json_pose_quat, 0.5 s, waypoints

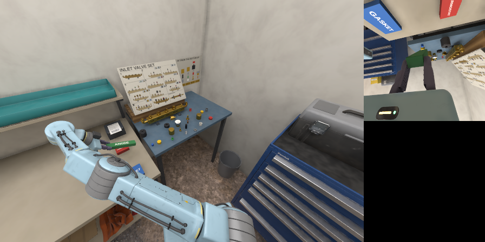R 534 455 961, 25 -57 -78, 91 40 0, 29. Head -13 38. Camera 24 166 1460, 76 -18 -62, -23 -97 0
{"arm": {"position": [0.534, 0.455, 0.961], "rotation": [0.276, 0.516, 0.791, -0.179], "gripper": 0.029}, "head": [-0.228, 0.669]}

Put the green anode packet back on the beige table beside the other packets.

{"arm": {"position": [0.533, 0.457, 0.857], "gripper": 0.000}, "head": [-0.228, 0.666]}
